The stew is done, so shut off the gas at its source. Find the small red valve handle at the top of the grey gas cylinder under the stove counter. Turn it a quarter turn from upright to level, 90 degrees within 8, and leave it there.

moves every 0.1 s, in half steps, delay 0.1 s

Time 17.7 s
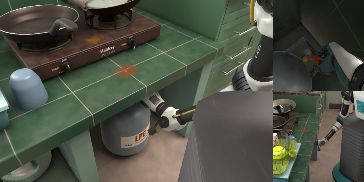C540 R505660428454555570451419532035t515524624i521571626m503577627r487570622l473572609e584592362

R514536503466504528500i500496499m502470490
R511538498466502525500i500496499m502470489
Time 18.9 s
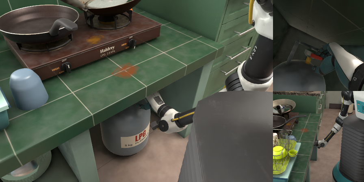C540 R505663429438556555476419554051t515513625i521579626m502578626r487580622l472585610e579593361

R513458484t500480498i500520498m499506501r500520499
R526456470i500508498m500516502l500507496
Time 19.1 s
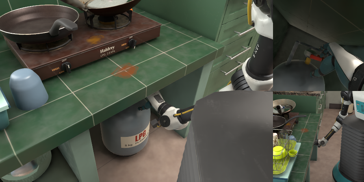C540 R506661428439558554475421556081t515494624i521603625m502577624r487597623l472598605e584591363

R540468459i500501500m501518501r500507499
R559478441m501517500
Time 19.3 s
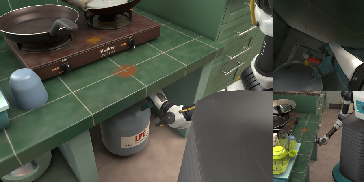C540 R509657424439558554475421556094t515488623i521606624m502587626r487603622l473600604e591588364

R573486426m502516499
R580492419
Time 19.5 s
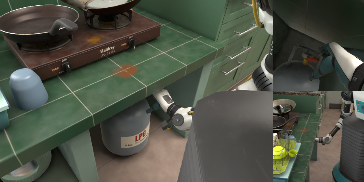C540 R515655418439558554475421556096t515487623i521607624m502598626r487606622l472601604e598586362

R579496420501500502500i500499500
R567498428
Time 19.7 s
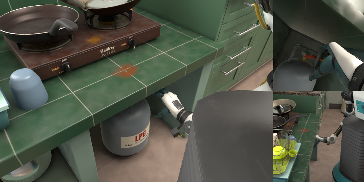C540 R524654409439558554475421556096t515487623i521606624m504605626r487607622l472602604e605584356

R556498440
R534498465
